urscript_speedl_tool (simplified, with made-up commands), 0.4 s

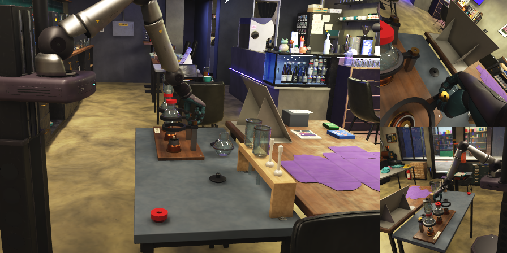R 26 395 1567, -1 100 0, 82 0 57, 18, tips 16 32 124, 24 64 125, 7 68 125, -10 42 58, -22 42 52. Base. Camera 544, 1 26 97, 100 -3 0

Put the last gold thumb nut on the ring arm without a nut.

speedl(in_tool([0.000, 0.000, 0.002, 0.01, 0.00, 1.30]), a=5)
rq_move(247)
set_thumb([-0.005, -0.004, -0.001])
set_index([0.000, -0.004, 0.000])
set_middle([-0.001, -0.001, -0.002])
set_ring([0.000, 0.002, -0.003])
set_little([0.000, 0.000, 0.000])
set_base([0.000, 0.000, 0.000])
